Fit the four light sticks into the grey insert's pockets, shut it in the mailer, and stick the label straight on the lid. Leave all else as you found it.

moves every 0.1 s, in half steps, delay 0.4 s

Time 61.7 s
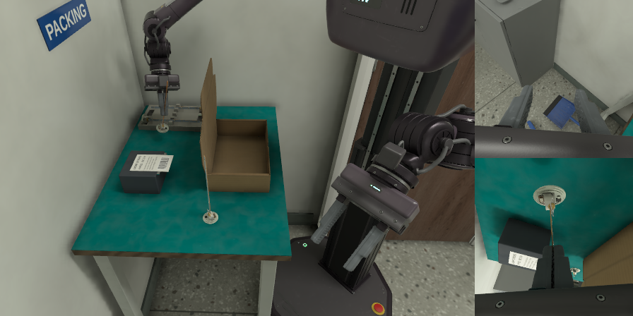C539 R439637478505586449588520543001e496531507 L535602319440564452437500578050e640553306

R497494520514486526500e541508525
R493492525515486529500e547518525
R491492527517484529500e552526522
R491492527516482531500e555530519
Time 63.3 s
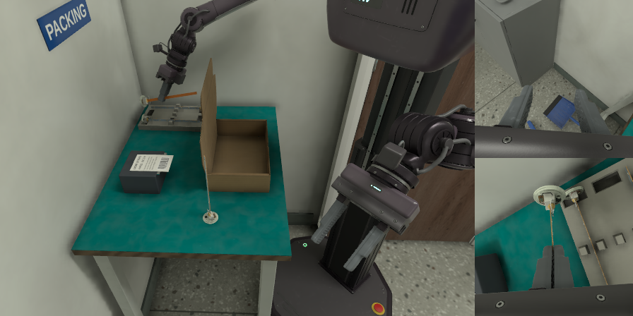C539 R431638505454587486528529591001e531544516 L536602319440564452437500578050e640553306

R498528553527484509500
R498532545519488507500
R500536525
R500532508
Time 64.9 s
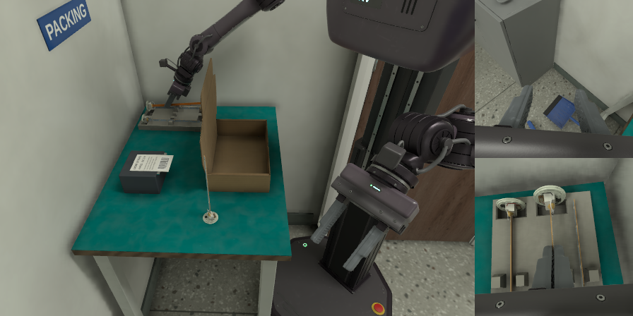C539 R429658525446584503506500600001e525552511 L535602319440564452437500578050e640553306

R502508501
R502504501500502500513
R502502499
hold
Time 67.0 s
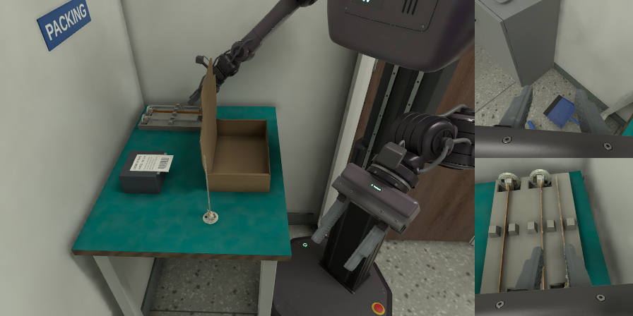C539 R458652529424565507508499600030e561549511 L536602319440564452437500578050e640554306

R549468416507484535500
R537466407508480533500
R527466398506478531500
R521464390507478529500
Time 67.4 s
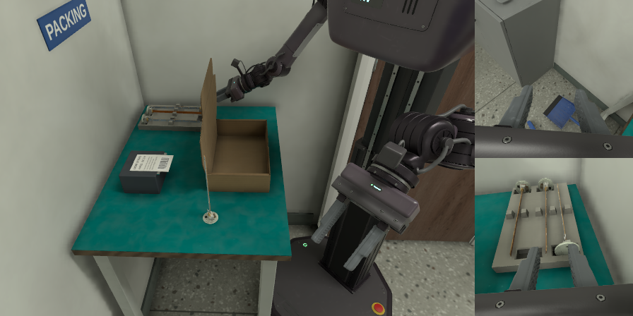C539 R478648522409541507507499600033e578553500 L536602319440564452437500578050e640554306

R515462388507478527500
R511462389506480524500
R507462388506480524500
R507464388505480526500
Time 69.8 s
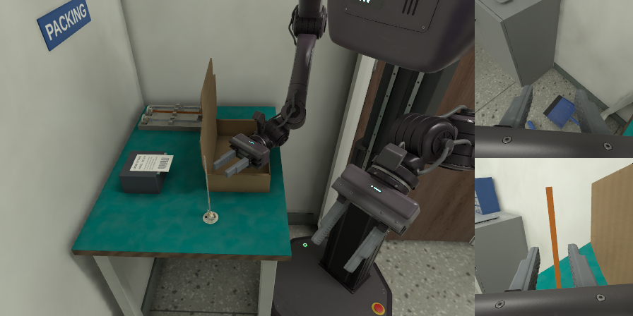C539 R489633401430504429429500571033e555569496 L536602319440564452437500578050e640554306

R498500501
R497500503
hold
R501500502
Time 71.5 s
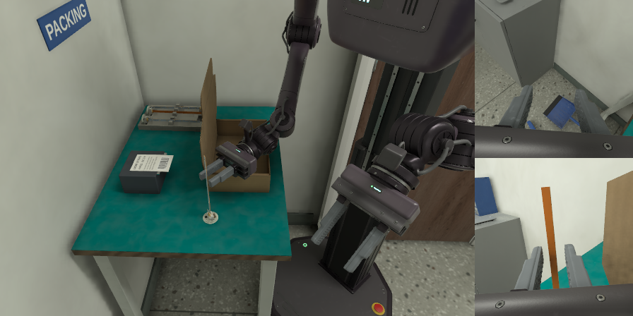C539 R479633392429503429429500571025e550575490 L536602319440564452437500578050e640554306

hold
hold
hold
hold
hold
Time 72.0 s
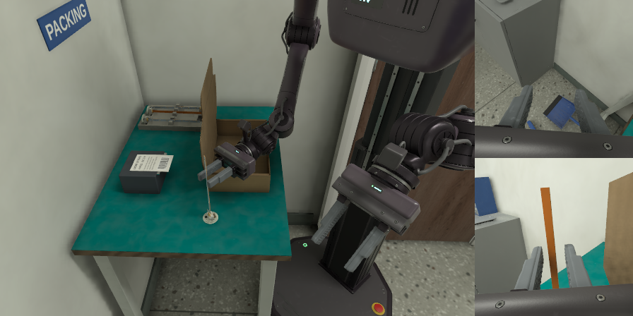C539 R479633392429503429429500571013e550575490 L536602319440564452437500578050e640554306

hold
R501468498
R501434490501500498500e503480528
R499422467499500489500
R496422445499500481500
R494426430498500475500
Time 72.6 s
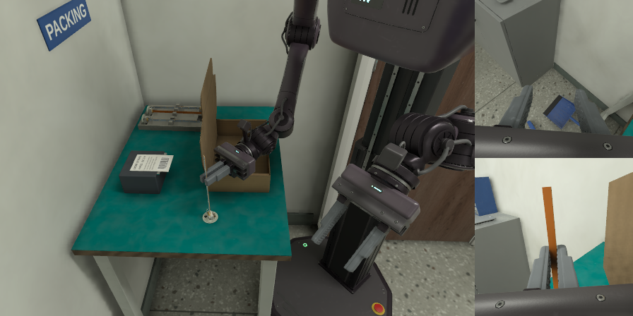C539 R479633392429503429429500571007e549574492 L536602319440564452437500578050e640554306

R488430428500500471500
R467432454501502467500
R444438491505502466500
R431452527514506473500
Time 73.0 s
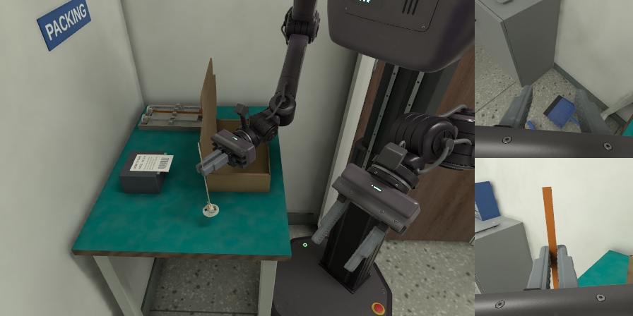C539 R478616383430511429430507571007e549572494 L536602319440564452437500578050e640554306

R425468555525512478500e460488516
R423478571526514482500
R425484577525514484500
R426488582523512483500e458472526
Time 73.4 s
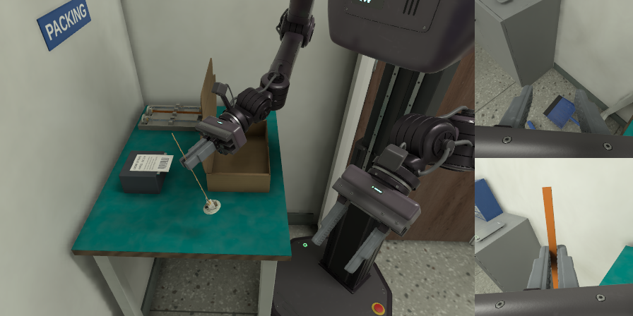C539 R469602375434529431435522572007e541572495 L536602318440564452437500578050e640554306

R428490584521512485500e466476520
R433496590520510487500e471480515
R439504596520510487500e475484510
R446512601521510485500e478486506
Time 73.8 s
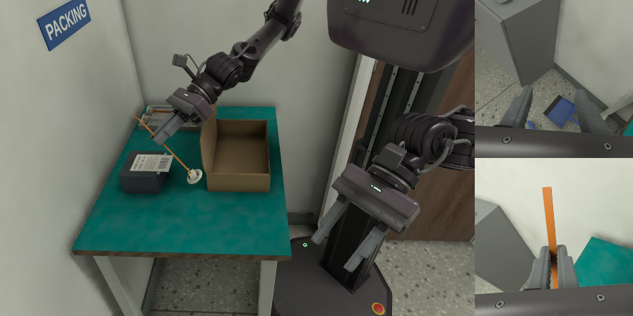C539 R452597391433550445445516582007e532567500 L536602319440564452437500578050e640554306

R454516602521510485500
R462524604519514482500
R468532605520518480500
R474536605518520478500e471490499
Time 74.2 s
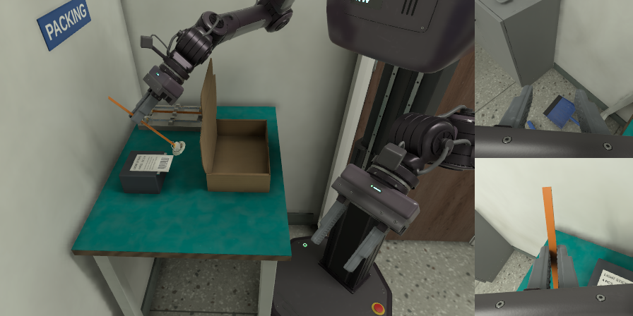C539 R437597411435565460453508588007e527562503 L535602319440564452437500578050e640554306

R480540604517520476500e472492497
R486542606517520476500e473488501
R492546606518520478500e475486502
R497550603516520479500
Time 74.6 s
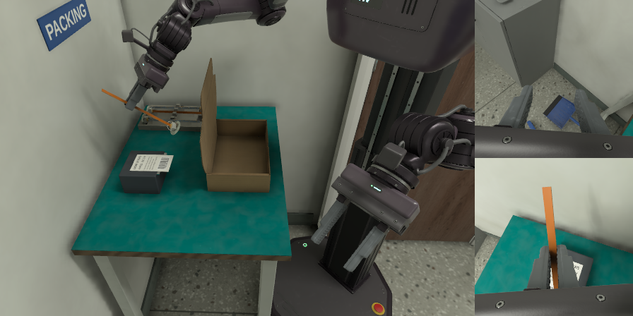C539 R428603434441578477464500593007e522559505 L536602319440564452437500578050e640554306

R499550603516520479500
R504552602516520479500
R505552599516520479500
R507552599516520477500
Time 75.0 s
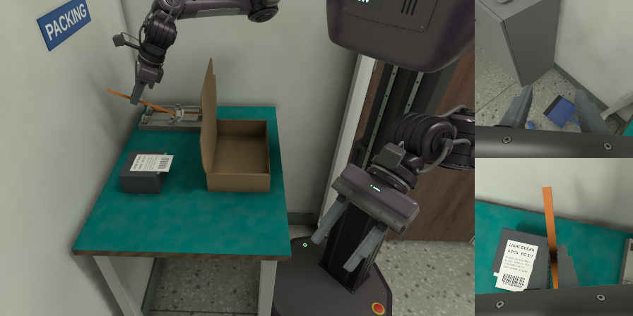C539 R425614458455589496479494597007e518556505 L535602319440564452437500578050e640554306

R507552599516520477500e463494484
R508550595516522477500e459500477
R509548589517522476500e451500468
R509544581516520477500e448500461
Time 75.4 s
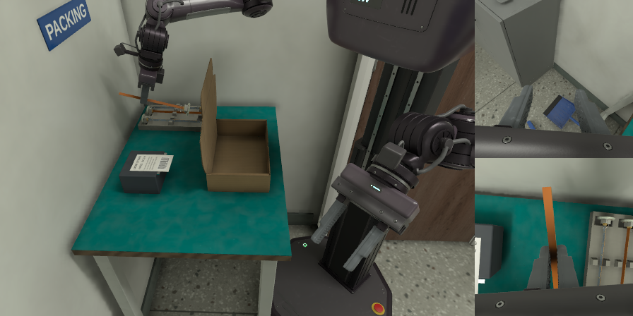C539 R425626481470595512492485599007e512553505 L535602319440564452437500578050e640554306

R507542574515516481500e456502461
R506544572509510490500
R505546568
R504546549
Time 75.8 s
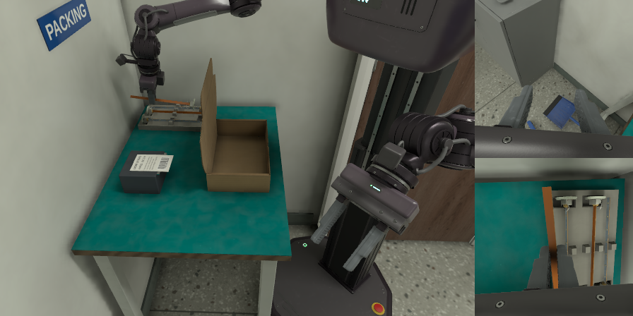C539 R426637501492596527504473596007e502553499 L535602319440564452437500578050e640553306

R502540523
R503524505
R502506499
hold
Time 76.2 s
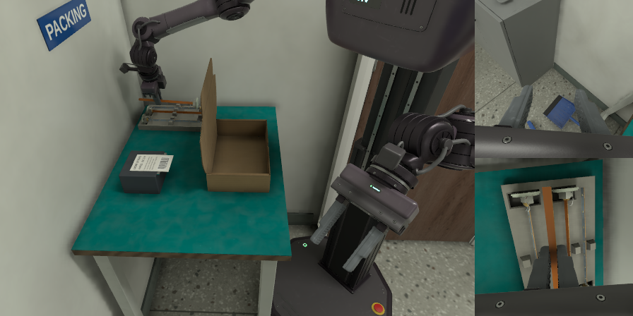C539 R426649518500595532508468594007e497553494 L535602319440564452437500578050e640553306

hold
hold
hold
R504496499
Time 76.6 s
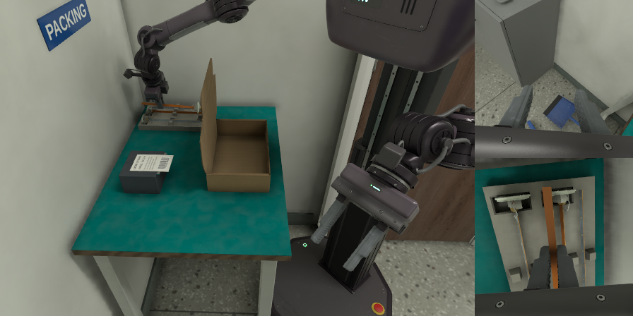C539 R426653518500595533508468594007e496554492 L535602319440564452437500578050e640553306

R505496497
hold
hold
R502508499
R502520499
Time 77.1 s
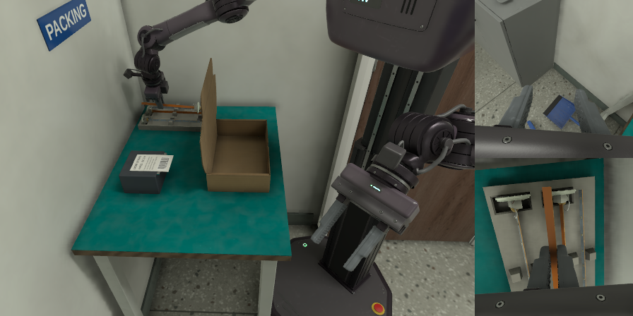C539 R426652518500595532508468594007e497554493 L535602319440564452437500578050e640553306

R502524499501500502500
R504524499
R511520499
R513516499
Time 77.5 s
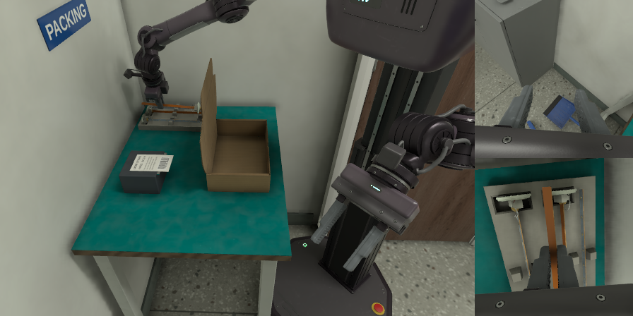C539 R427654518500595532508468594007e496555491 L535602319440564452437500578050e640553306

R511514499
R506510500
R502506499
R502506499500500500510
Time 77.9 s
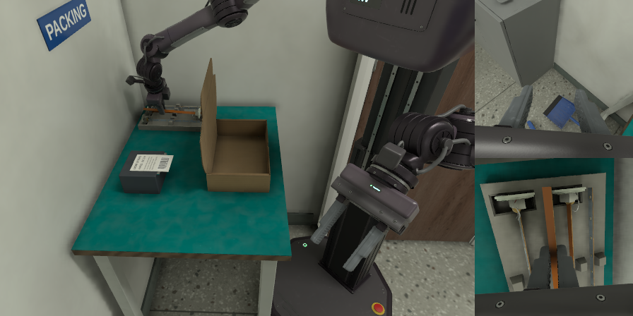C539 R427659518499594533508467594007e496557490 L535602319440564452437500578050e640553306

R502502501500500500509
hold
hold
hold
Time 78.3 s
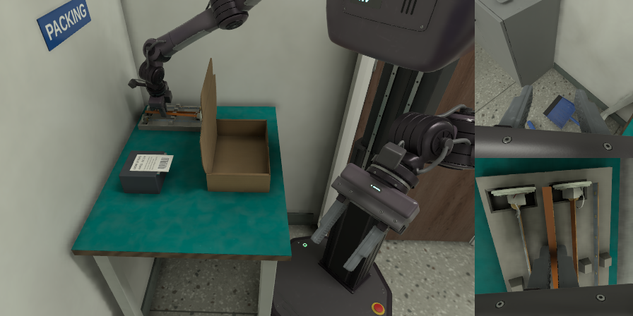C539 R428662518499594533508467594007e496558488 L535602319440564452437500578050e640553306

R504498499
hold
hold
hold
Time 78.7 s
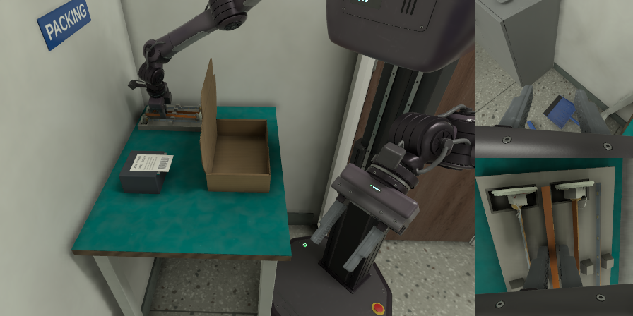C539 R428663518499594533508467594016e495558487 L535602319440564452437500578050e640553306

hold
R506460493
R511426482498500499540
R527420470488498499540e533478554
R542438459479498494540e536486543
R538480467483498495540
R525520478490500497540
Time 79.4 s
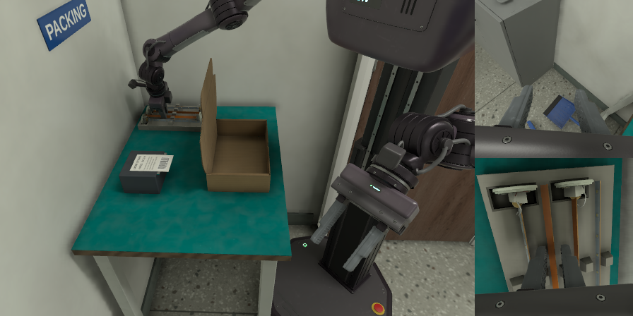C539 R428657517499594533508467594016e499555494 L535602319440564452437500578050e640553306

R514522487496502499540
R503506495498500499540
R502498499500500500535
R504496501500500500500
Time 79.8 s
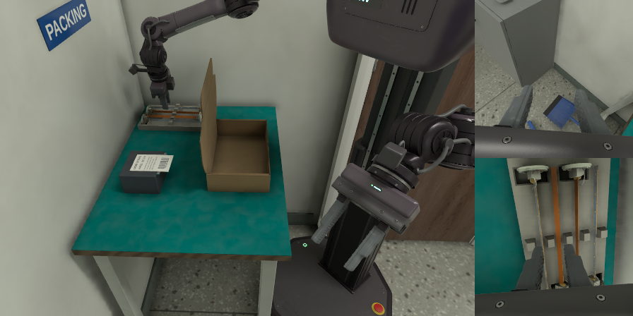C539 R435649510501598522506478597039e505554499 L536602319440564452437500578050e640553306

hold
hold
hold
hold
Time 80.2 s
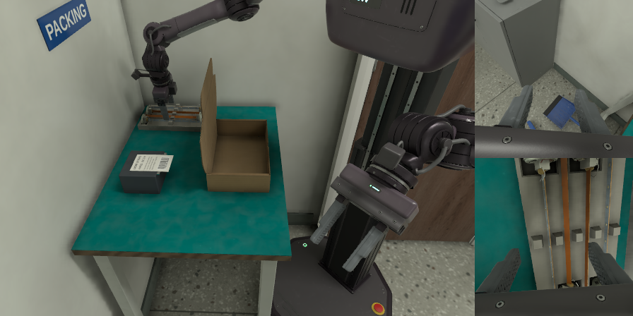C539 R436651509502598521507479598095e505555499 L535602319440564452437500578050e640553306

R503522505
R502546509
R502550509
R502542509
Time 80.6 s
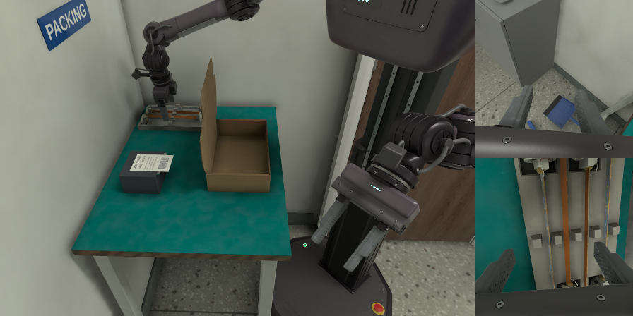C539 R436651509502598521506479598095e504555499 L535602319440564452437500578050e640553306

R502530507
R503520505
R503508503
hold
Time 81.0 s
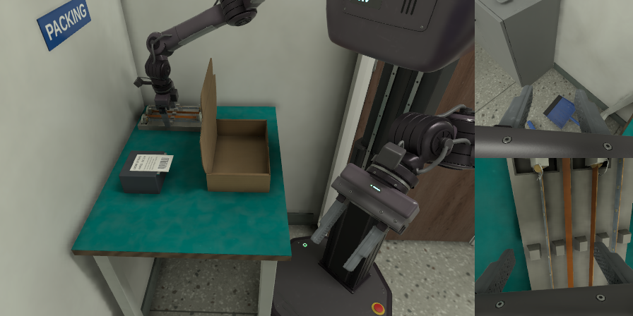C539 R436662511502598521506479598095e502558494 L535602319440564452437500578050e640553306

hold
R504498501499500502460
R502498501499500502460
R502498499500500500460
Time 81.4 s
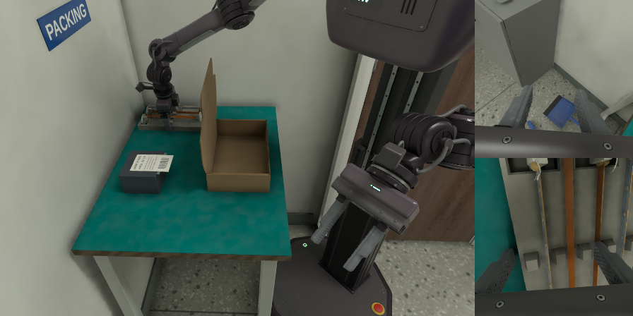C539 R436665511502598521506479598095e501559492 L535602319440564452437500578050e640553306

R502498499
R502498499500500500460
R502498499500500500490
R502498499498500499490
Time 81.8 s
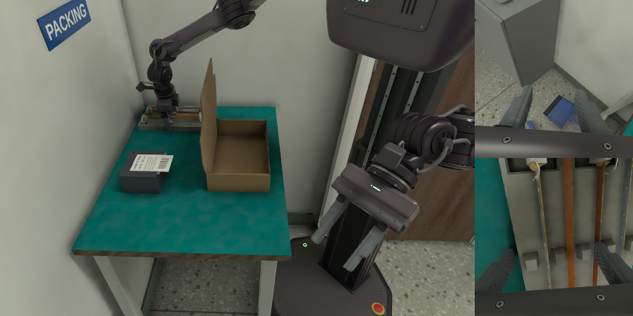C539 R436665512501598521506479598089e501559492 L536602319440564452437500578050e640553306

R504498499498500499490
hold
hold
hold
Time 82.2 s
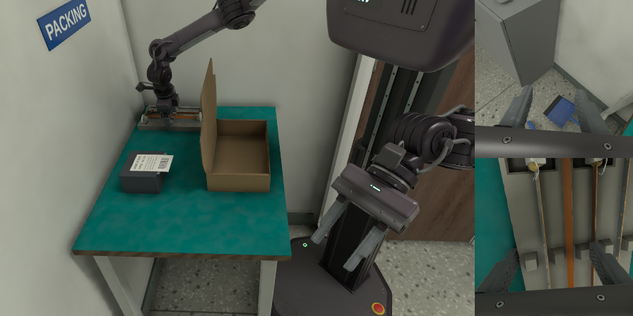C539 R436664512501598521506479597084e501559492 L535602319440564452437500578050e640554306

hold
R503464497
R501432488
R498416462e517484529
R499418434500502500500
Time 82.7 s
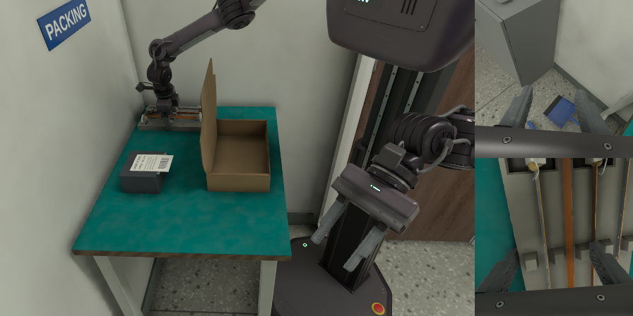C539 R436664511502598521506479597084e501559492 L535602319440564452437500578050e640554306

R499422417499508502500
R496426414499516504500
R493436417499518504500e477494486
R492442423499516504500e456452503
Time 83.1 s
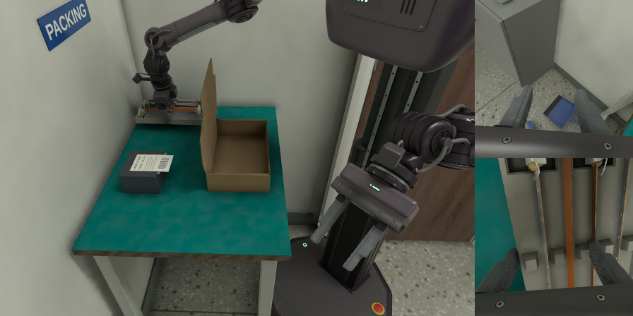C539 R435651506501598521507479598084e505555499 L535602319440564452437500578050e640554306

R495444424497516503500e443422512
R499444425498516501500e441416505
R501446428499514502500e444424491
R501452440499512502500e456440486
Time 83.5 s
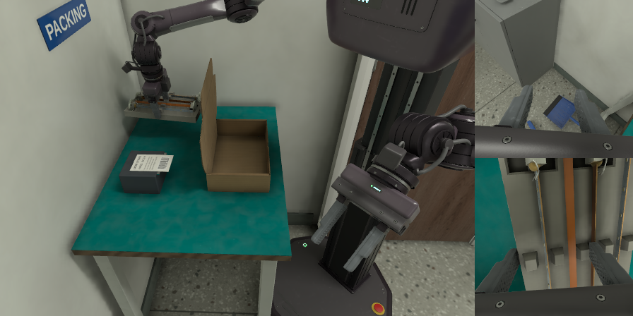C539 R434636487500598520518480596084e500551498 L535602319440564452437500578050e640554306

R499458448499508502500e465452484
R501462451499508502500e466462479
R498462452499508502500e471466478
R500466452499508502500e471464476
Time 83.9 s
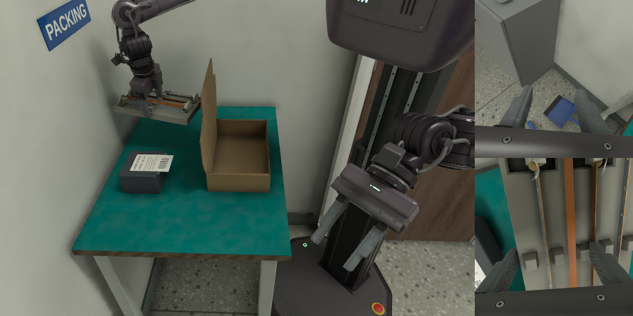C539 R432625471500598519529481594084e489535498 L535602319440564452437500578050e640553306

R501466451499508502500e472464474
R501466451499508502500e473470470
R503464443499508502500e472466466
R503460435499510502500e470460459
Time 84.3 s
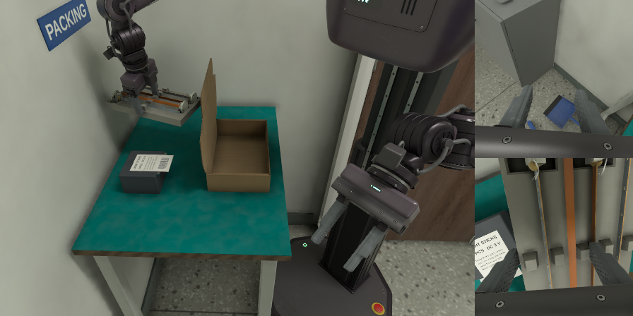C539 R432617461500598519535483592084e482526494 L535602319440564452437500578050e640554306

R503456428499512502500e469460452
R503454418499516502500e468460442
R506452406499518504500e469456432 Le500500500
R510456399499522502500e471456424
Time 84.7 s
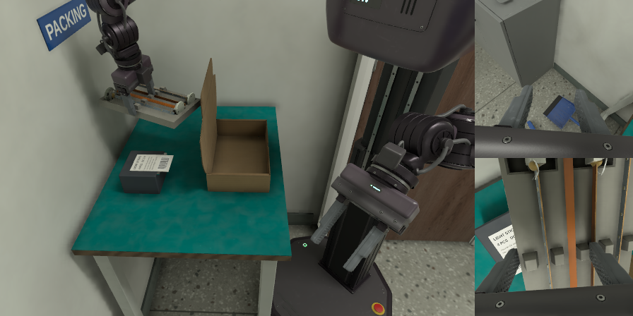C539 R432610448500598518541484590084e476518487 L535602319440564452437500578050e640554306

R515460396498526499500e474456410
R520468394497530497500e481460410
R525474393495532495500e487464408
R530484394496534493500e494466405
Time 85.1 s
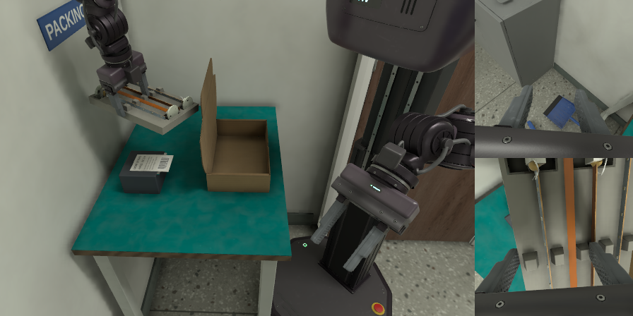C539 R432601429500599517553486584084e470509473 L535602319440564452437500578050e640554306

R534494397495536495500e499480411
R539504401495538495500e500504423
R545512409496538493500e503506435
R551518416494536492500e504510447
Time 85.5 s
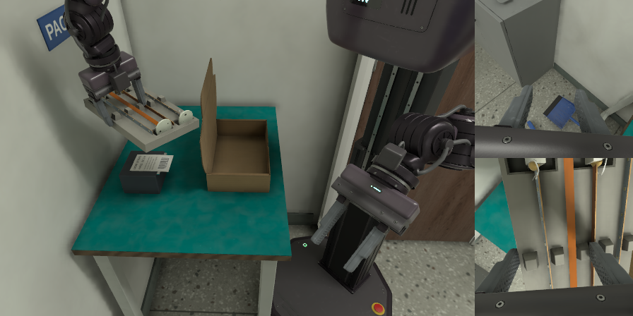C539 R436595406507599513571486569084e467500453 L535602319440564452437500578050e640554306

R556522424495536495500
R561530434495538495500
R567534443497538495500
R575542454499538496500
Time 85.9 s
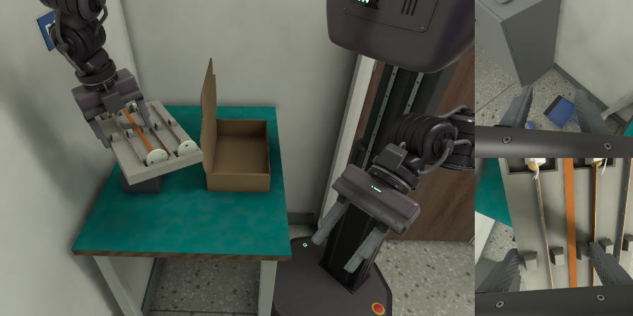C539 R447597381516599506588483544084e468501439 L536602318440564452437500578050e640554306

R583548462501538498500
R588554472502536499500
R590556481502536499500e504540486
R592558489502536499500
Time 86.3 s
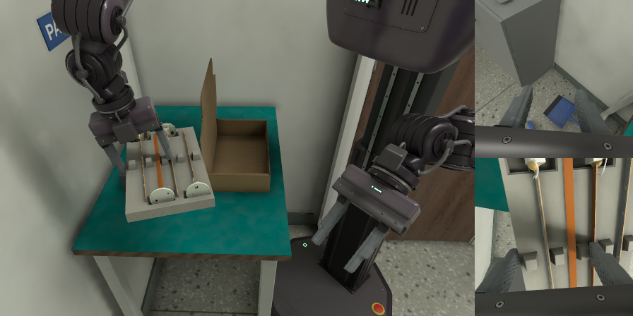C539 R459604369519598500596481520084e468509435 L536602319440564452437500578050e640554306

R592558496503534497500
R592560496501532496500
R590558497501532498500
R577550498502528499500
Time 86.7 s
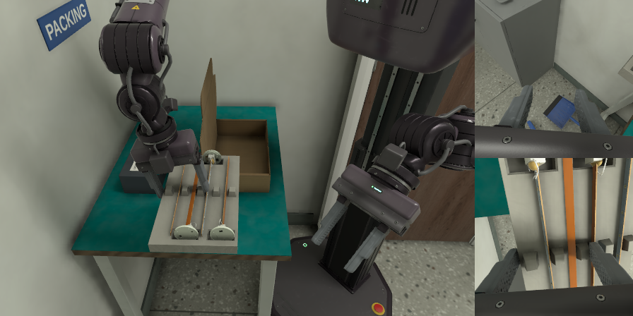C539 R481618363519598496597480488084e468519433 L536602318440564452437500578050e640554306

R559538497501522498500
R533520499501512498500
R512504501500504500500
hold
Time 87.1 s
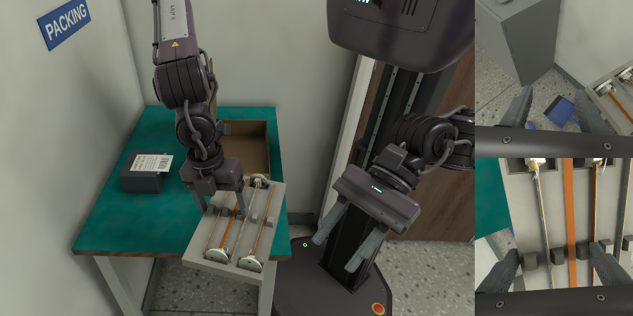C539 R498630362519598493592479467084e471530431 L536602319440564452437500578050e640554306

hold
hold
hold
R499498504
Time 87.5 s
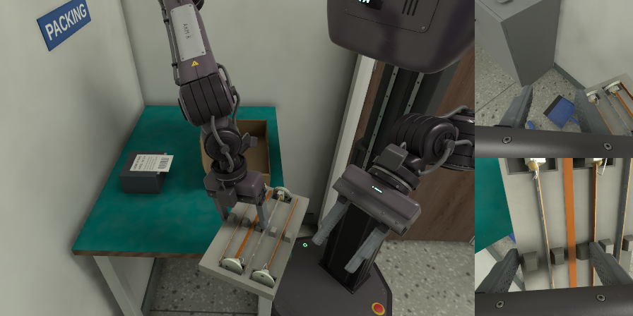C539 R504634361519598492589479460084e472533430 L536602318440564452437500578050e640554306

R498500506
R498500506
hold
hold
hold
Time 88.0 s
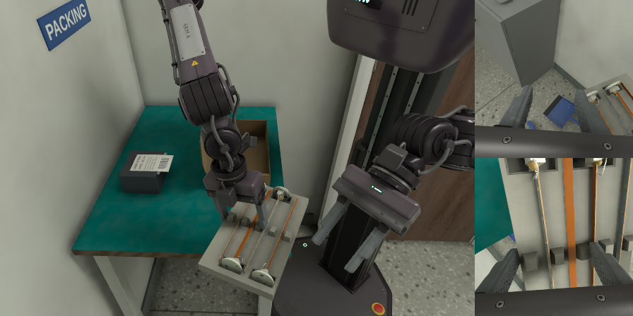C539 R504634361519598492589479460084e472533430 L536602318440564452437500578050e640554306

B498501496
B495503487
B492505475
B489508465
B485510456
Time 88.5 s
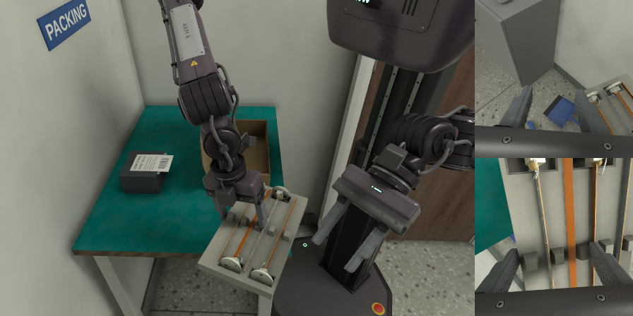C539 R504634362519598492589479460084e472533431 L536602319440564452437500578050e640554306

B482512447
B480514439
B478515433
B477516428
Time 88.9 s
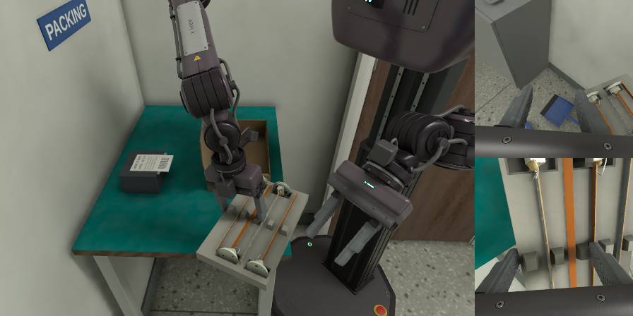C539 R504634370518598490585479452084e480533444 L532602324436564458444500583050e634554302

B476517425
B476518423
R502498500 B475518423
B476518424
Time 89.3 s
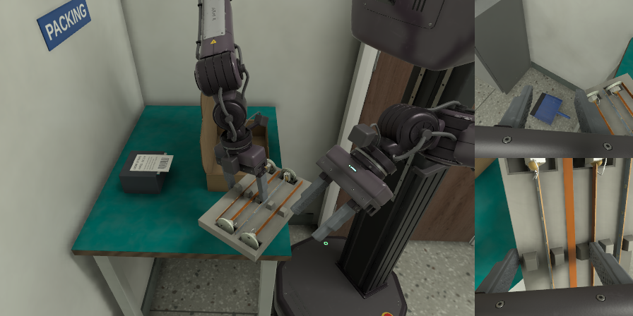C539 R508634388516598487575479437084e499533466 L527602337429564471462500592050e622554295

B477517427
B478515432
B480513438
B482512445
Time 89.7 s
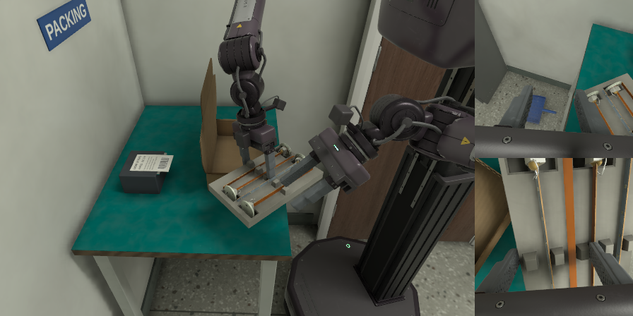C539 R517634408513598483558479421084e527533486 L523602355424564488484500599050e606554291

B485511453
B488508463
B491505474
B495503484
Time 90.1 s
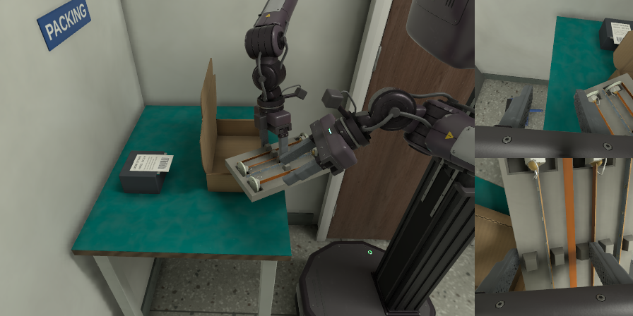C539 R528634423509598481540479411084e553533497 L524602370423564504505500600050e592554291

hold
hold
hold
hold
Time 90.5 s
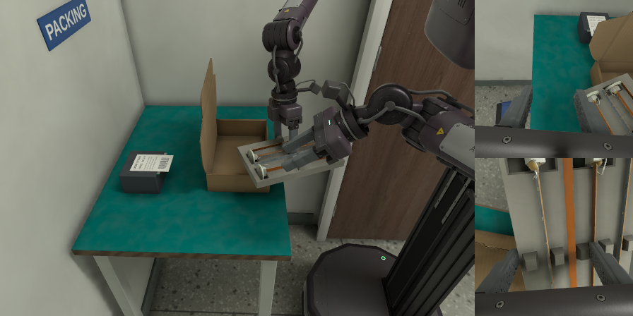C539 R535634430507598480530479407084e565533501 L525602378424564512516500599050e586554292

hold
R504498500500502500500
R500500493498510501500
R497504485499518503500
